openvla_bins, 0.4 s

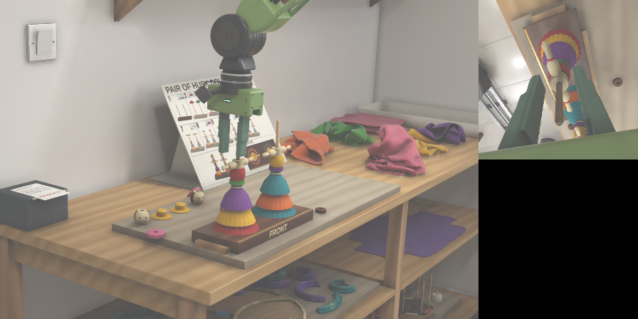R -15 -11 1637, -6 97 22, -78 -18 60, 35. Camera 1389, 3 -97 -24

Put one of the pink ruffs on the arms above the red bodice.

80 124 121 117 149 143 86
